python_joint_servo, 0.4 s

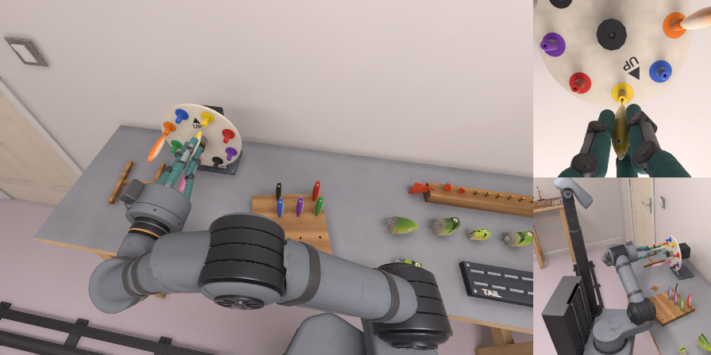R joints -29 -90 50 82 -124 117 81, 253 572 246, 92 38 0, -37 91 -20, 16. Torso joints 721. Base. Camera 3 209 668, 51 33 -79, 55 -84 0
arm.servo_j([-0.514, -1.573, 0.877, 1.424, -2.171, 2.045, 1.414])
arm.gripper.move(0.016)
torso.move(0.721)
base.move(0.000, 0.000, 0.000)

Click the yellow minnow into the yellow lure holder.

arm.servo_j([-0.499, -1.559, 0.882, 1.417, -2.174, 2.012, 1.428])
arm.gripper.move(0.000)
base.move(0.000, 0.000, -0.001)
